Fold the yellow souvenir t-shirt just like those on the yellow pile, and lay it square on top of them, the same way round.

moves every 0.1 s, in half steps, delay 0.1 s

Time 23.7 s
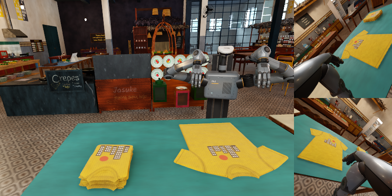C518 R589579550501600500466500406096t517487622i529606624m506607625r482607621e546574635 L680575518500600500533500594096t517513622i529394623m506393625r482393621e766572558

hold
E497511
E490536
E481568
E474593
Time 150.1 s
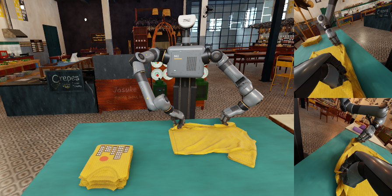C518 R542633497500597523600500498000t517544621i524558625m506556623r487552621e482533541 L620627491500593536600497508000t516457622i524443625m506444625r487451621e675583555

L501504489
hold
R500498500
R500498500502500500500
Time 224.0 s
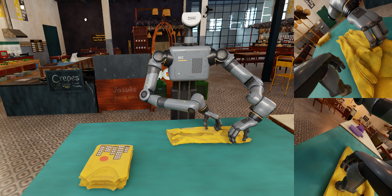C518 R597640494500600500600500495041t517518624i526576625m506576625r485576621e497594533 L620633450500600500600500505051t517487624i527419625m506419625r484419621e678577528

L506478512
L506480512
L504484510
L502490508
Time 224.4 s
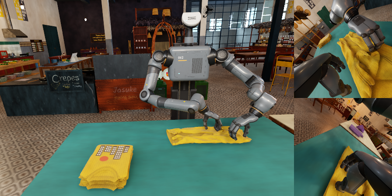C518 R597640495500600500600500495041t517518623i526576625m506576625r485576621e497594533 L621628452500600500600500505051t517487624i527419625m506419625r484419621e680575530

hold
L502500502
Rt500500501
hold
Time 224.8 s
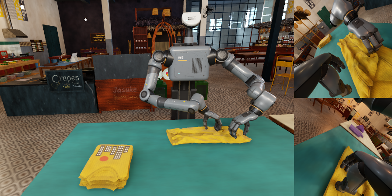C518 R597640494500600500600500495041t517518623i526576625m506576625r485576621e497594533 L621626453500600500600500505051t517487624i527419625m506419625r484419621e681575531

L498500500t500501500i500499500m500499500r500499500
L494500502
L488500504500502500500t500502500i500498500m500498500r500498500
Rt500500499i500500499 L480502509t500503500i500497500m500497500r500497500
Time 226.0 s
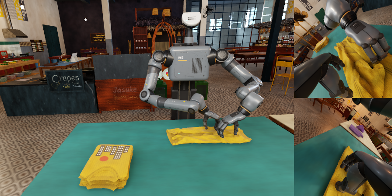C518 R597640495500600500600500495042t517518623i526576625m506576625r485576621e497594533 L608629459500600500600500501071t517497624i528410625m506409625r484409621e678578531

Rt500500501m500501500 L478512511500504500500t500503500i500497500m500497500r500497500
L478514511500504500500t500507500i501493500m500494500r499493500
L478516509
L480522509i500497500
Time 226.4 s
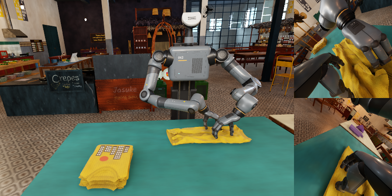C518 R597640495500600500600500494041t517518624i526576625m506576624r485576621e497594533 L603632462500600500600500498084t516504624i528403625m506403625r483403621e676580531

R500506500 L482528509500502500500
L484528507
R498504500 L490522500
Ri500501500 L496514488t500499500
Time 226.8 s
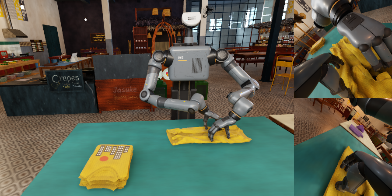C518 R597640495500600500600500494042t517518624i526575625m506576624r485576621e497594533 L600638463500600500600500497088t517506624i528401625m506401625r483401621e674582531

L499506476
L499502466
L499500464
Rt500499500m500500501 L501490474t500499499
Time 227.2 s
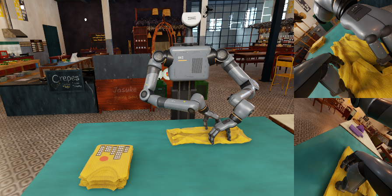C518 R597640495500600500600500495041t517518624i526576625m506576624r485576621e497594533 L599639458500600500600500497088t517506624i528401625m506401625r483401621e671583528

Rt500499499 L499478486t500498499i500503500m500502500r500502500
L500470494t500494501i500504501r501506500
L498468498t500481502i499512501m500507500r501508500
R500504500 L492470498t500497500i500502500m500501500r500501500
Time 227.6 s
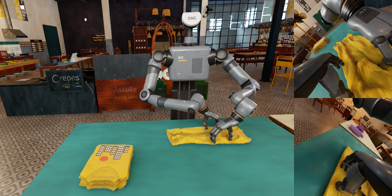C518 R597640495500600500600500495042t517518623i526576625m506576625r485576621e497594533 L599634455500600500600500497081t517501624i528405625m506403625r483405621e670581525

L488472498t500500499i500501499m500505500r500503500
L486474501t500503499i500501499m500505500r500504500
L488478502t500498500m500505500
Rm500500499 L488482502t500496500i500505500m500505500r500504500
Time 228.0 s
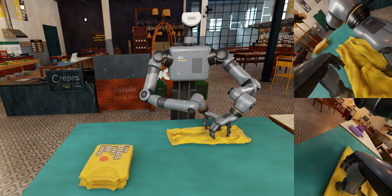C518 R597640495500600500600500495042t517517623i526576625m506576625r485576621e497594533 L596628455500600500600500497070t517497624i528410625m506410625r484410621e671580523

L490488502r500503500
Rt501500501 Li500503500m500501500
Lt500487499i499509500m500504499
Lt500499500i500502500m500501500r500501500
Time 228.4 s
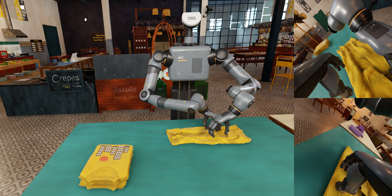C518 R597640495500600500600500495042t517517623i526576625m506576624r485576621e497594533 L595626455500600500600500497063t517493624i527414625m506413625r484413621e670580523

Lt500502500i500498500
hold
Rm500501501 Lt500502500i500498500r500501500
R498492500 L498498498
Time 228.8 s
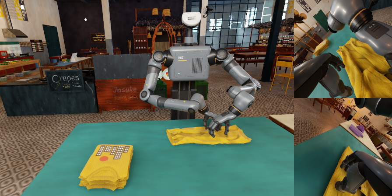C518 R597640495500600500600500495042t517518624i526576625m506576624r485576621e497594533 L595626455500600500600500497061t517492624i527414625m506414625r484414621e670580523

R498478500i500500499 L494496498t500499500i500502500m500502500r500502500
R496462500 L490496498t500495500i500503500
R494452500t499500500i500499500m500499500 L484496499t500499500i500502500m500502500r500502500
R490460498i500500501 L476496499500498500500t500495500i500503500m500502500r500502500
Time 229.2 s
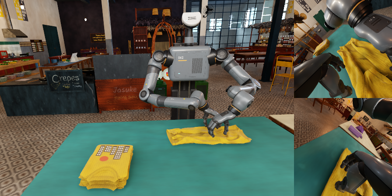C518 R597634494500600500600500494042t518517624i526576624m506577625r485576621e496594532 L593625455500600500600500497057t517490624i527416625m506416625r484415621e670580522

R482472497t499501500i500501501 L470496499t501487499i499508500m500505499r500503500
R470482497i500499500 L462496498t500499500i500501500m500501500
R458486498i500499500 L454496498500498500500t500492499i500506499m500505499r500503500
R444490496 L448498502t499504500i500499500m500501500
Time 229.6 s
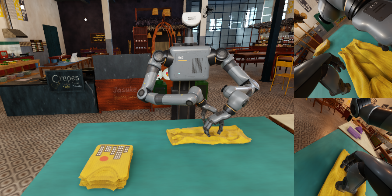C518 R592628494500600500600500494041t517518624i526576625m506576625r485576621e492592532 L586624454500600500600500498047t517483624i527421625m506419625r484418621e666580519

R434492497 L444498502498498500500t500502500i500501500m500502500r500502500
R426492497 L442498502r500502500
R422494497 L440498502500498502500t500499500i500501500m500502500r500503500
R422496497 L438498505500498502500t500496500i500502500m500501500
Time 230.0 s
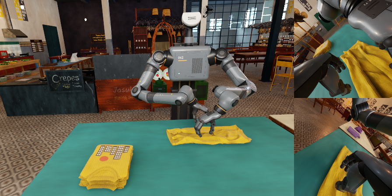C518 R577626493500600500600500494041t517518624i526575625m506576625r485576621e482589537 L574624455500600500600500500047t517485624i526422625m506421624r485421621e659582516

R420498495m500499500r500499500 L436500505500498500500t500498500m500502500r500502500
R424500495 L438500505500498500500t500495500i500503500r500502500
R428502497 L440500504t501489498i499507499m500504499
R432504497 L442502504498498500500t500499500i500501500m500501500
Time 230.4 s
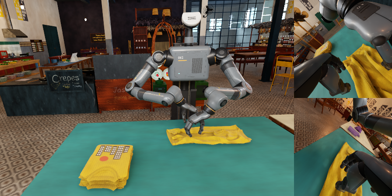C518 R560625492500600500600500494040t517518624i526575625m506575625r485575621e471584545 L560624455500600500600500501040t517481624i526424625m506423624r485423621e651583512

R436506495 L442506504t500503500m500501500r500501500
R436510495 L440510504500496502500
R438516497 L442516506
R444518496 L448518506500498500500
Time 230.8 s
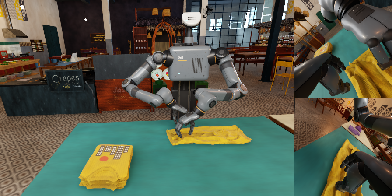C518 R545627492500600500600500495040t517518624i526575625m506575625r485575621e464579552 L547626456500600500600500503039t517481623i526425625m506424624r485424621e641583509

R452516496 L454516504498498500500
R464512497 L466512503
R476508499 L478508503500498500500
R488504500 L488504502
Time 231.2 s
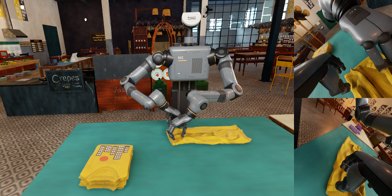C518 R536630491500600500600500495040t517518624i526575625m506575625r485575621e460576557 L538629457500600500600500505040t517481623i526425625m506425624r485425621e634584508

hold
hold
hold
R500504500 L500504500
R500508500 L500508500
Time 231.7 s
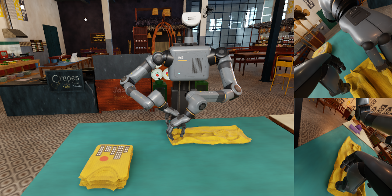C518 R535630491500600500600500495040t517518624i526575625m506575625r485575621e460575558 L537630457500600500600500505040t517481623i526425625m506425624r485425621e632584508

R500512500 L498514500
R500516500498502500500 L498518500
R498520500 L500520500
R498522500 L500522500
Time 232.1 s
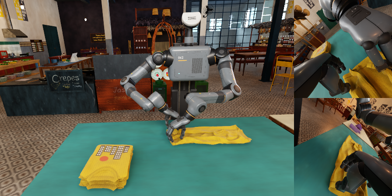C518 R534634491500600500600500494040t517518624i526575625m506575625r485575621e460576558 L537633457500600500600500505040t517481623i526425625m506425624r485425621e632584509

R500520500 L500522500
R500518500500500502500 L500520500
R498514500 L500516500
R498508500 L500510500e504496496
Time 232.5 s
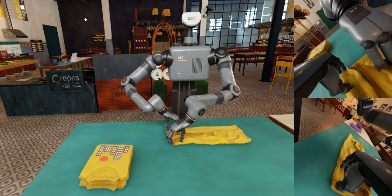C518 R534638491499600500600501494040t517518624i526575625m506575625r485575621e461577559 L536638457500600500600500505040t517481623i526425625m506425624r485425621e631585509

R500504500
hold
L502500500
hold
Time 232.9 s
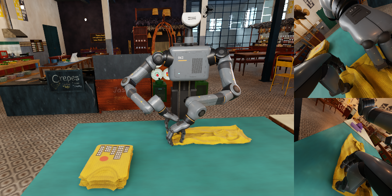C518 R534639491499600500600501494040t517518624i526575625m506575625r485575621e462578559 L537638457500600500600500505040t517481623i526425625m506425624r485425621e631584509

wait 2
R500502500 L500502500
R500504500m500500499 L500504500
R500504500 L500506500
R500504500 L500506500
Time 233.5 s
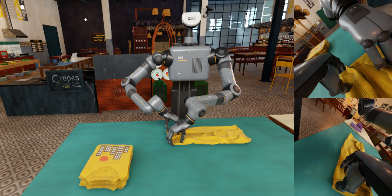C518 R534639491499600500600501494040t517518624i526575625m506575625r485575621e462578559 L537639457500600500600500505040t517481623i526425625m506425624r485425621e631585509

R500504500 L500506500
R500504500i500499500 L500506500
R500504500r500500499
Rm500500501 L500506500
Lt500500501
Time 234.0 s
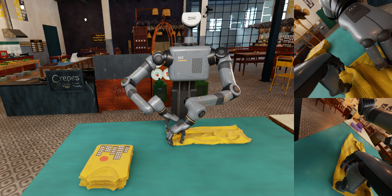C518 R534639491500600499600500494040t517518624i526575625m506575624r485575621e462578559 L537640457500600500600500505040t517481623i526425625m506425624r485425621e631585509

hold
R498506500 L500506500500502502500
L500506500
hold
Rt500501500
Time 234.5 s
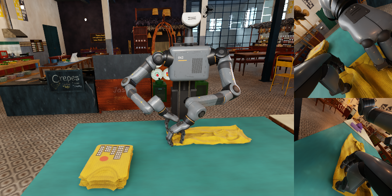C518 R534639491500600499600500494040t517518624i526575625m506574624r485575620e462578559 L536640457500600500600500504040t516482624i526425625m506425624r485425621e631585509

Rt500502499r500495500 Lt500496500i500504500m500504501r500504500
Rt501515497i499492498m500496499r501494500
Rt502528492i499484496m500492498 Lt501497499i500501500m500499500r500505500
Rt504534488i498480494m500489497r500497500 Lt501484497i499507499m500503499r500505500
Rt503522492i499486496r500497501 L500504500t502474493i499512497m500506498
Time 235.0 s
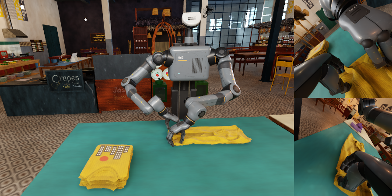C518 R534640491500600499600500494013t518537619i525564622m506569623r485569620e462578559 L537640457500600500600500504036t516480624i526428625m506426625r485429621e631585509

Rt501506499i500494500m500495500r500495501 L500504500t503473492i499514497m500508498
R500504500t500498502i500497501m500498501r500495500 L500504500t502485496i499508498m500506499r500503500
Rt500495503i500498501r500495500 Lt500500501i500501500r500504500
Rt500495503m500498501r500495500 L500502500t499506503i500499501r500505500
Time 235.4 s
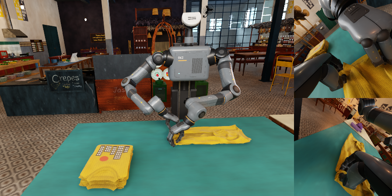C518 R534640491500600499600500494005t518541619i525561623m506565623r486564621e462578559 L537640457500600500600500504003t518456618i525439622m506434623r486433621e631585509

Rt500495502i500500501 L500504498t499507503m500501501r500504500
Rt499496502i500501501r500497500 L500506498t499507503i500498501m500500501r500503500
Rt499496501 Lt499507503r500502500
Rm500499501r500498500 Lr500502500
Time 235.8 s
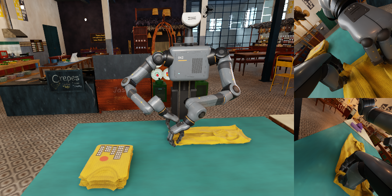C518 R534640491500600499600500494010t517535622i525560624m506564624r486560621e462578559 L536640457499600500600501504008t518461621i525438623m506435624r486438621e631585509

Rt500498501 L502508498t500506502i500499501
Rt500498501i500502501m500500501r500499500 L504508498t500506502
Rt500496501i500504501m500501501r500504500 Lt499508502i500498501r500497500
Rt500495501i501506501m500503501r499507500 Lt499510502i500497500m500499500r499494500
Rt500495500r499508500 Lt499511502i500497500m500498500r499494500
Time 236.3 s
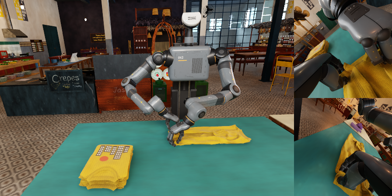C518 R534640491500600499600500494015t517531623i525561624m506564624r486560621e462578559 L536640457499600500600501504011t517463622i525436625m506435624r486438621e631585509

R500504500t500496500i501506500m500504500 Lt499512502
Ri501506501 L504508498t500512502
R500506498m500503501 Lt500512502
Ri500505501m500503501 Lt500511502
